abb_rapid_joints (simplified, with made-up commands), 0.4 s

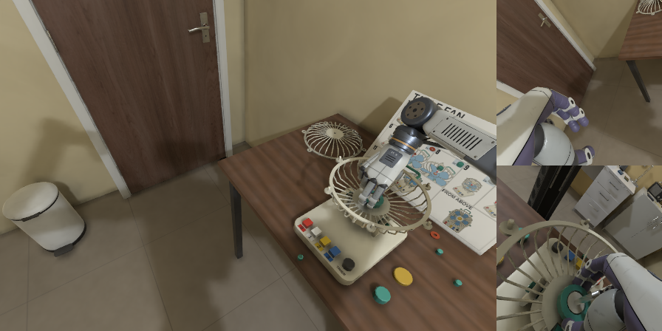R joints 81 31 -89 49 119 -101 -119, 587 -239 136, 0 0 -100, -75 66 0, 44, tips 15 18 124, 24 76 125, 6 77 125, -10 40 62, -21 39 55. L joints 90 119 -46 127 110 -87 15, 280 450 426, 0 -1 -100, -100 0 0, 26, tips 15 -26 124, 24 -67 126, 6 -67 125, -10 -40 66, -22 -39 59. Torso joints 682. Base. Head 10 44. Camera 131 14 638, 71 13 -69, 17 -98 0
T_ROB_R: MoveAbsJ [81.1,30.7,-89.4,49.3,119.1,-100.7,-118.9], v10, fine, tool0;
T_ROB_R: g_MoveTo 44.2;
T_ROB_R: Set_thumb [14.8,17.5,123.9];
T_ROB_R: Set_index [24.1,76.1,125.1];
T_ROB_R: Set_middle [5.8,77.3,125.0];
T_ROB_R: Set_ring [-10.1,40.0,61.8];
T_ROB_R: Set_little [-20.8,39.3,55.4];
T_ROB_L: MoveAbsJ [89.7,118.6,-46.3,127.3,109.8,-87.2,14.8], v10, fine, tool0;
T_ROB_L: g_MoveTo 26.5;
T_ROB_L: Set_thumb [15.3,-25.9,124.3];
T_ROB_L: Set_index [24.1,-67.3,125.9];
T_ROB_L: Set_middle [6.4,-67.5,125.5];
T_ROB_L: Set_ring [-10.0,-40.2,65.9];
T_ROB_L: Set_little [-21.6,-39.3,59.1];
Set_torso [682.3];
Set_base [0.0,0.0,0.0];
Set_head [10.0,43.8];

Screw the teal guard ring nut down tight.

T_ROB_R: MoveAbsJ [80.3,36.3,-88.4,56.4,121.7,-91.5,-106.0], v80, fine, tool0;
T_ROB_R: g_MoveTo 29.2;
T_ROB_R: Set_thumb [16.0,36.2,120.0];
T_ROB_R: Set_index [22.8,64.9,123.2];
T_ROB_R: Set_middle [5.6,66.4,122.1];
T_ROB_R: Set_ring [-10.0,40.9,57.4];
T_ROB_R: Set_little [-21.2,40.3,52.2];
T_ROB_L: MoveAbsJ [89.7,118.7,-46.3,127.5,109.7,-87.2,14.9], v10, fine, tool0;
T_ROB_L: g_MoveTo 27.0;
T_ROB_L: Set_thumb [15.3,-26.0,124.3];
T_ROB_L: Set_middle [6.3,-67.9,125.4];
T_ROB_L: Set_ring [-10.0,-40.2,65.8];
T_ROB_L: Set_little [-21.4,-39.3,59.2];
